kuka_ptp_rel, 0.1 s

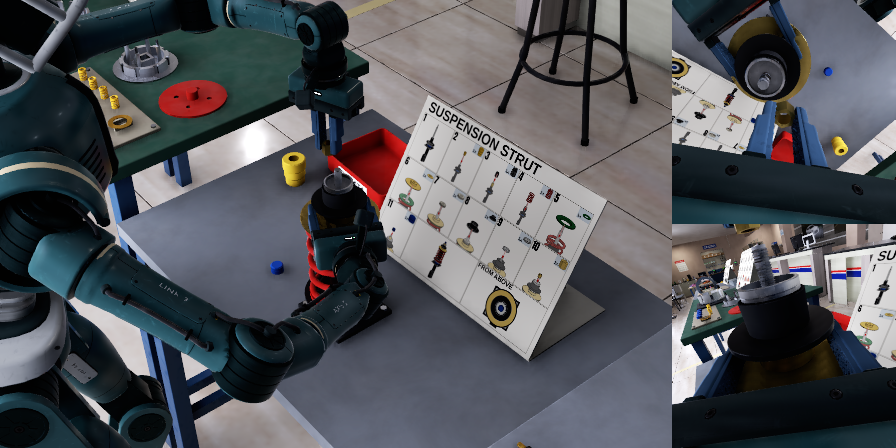R joints 58 36 -88 79 4 41 -124, 501 0 970, 13 99 1, 99 -13 0, 80. L joints 91 14 -79 79 89 -102 105, 497 31 1082, 0 1 -100, -64 77 1, 18. Torso joints 448. Base. Camera 148 -1303 2022, 20 75 -63, 96 -29 -4

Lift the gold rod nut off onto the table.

R: PTP_REL {A1 0.57, A2 0.40, A3 -0.05, A4 0.83, A5 0.03, A6 -0.47, A7 0.52}
L: PTP_REL {A1 -0.52, A2 3.12, A3 -1.22, A4 2.79, A5 0.04, A6 1.53, A7 -3.49}
L: GRIP(9.1)
SET_torso({t1 -5.5})
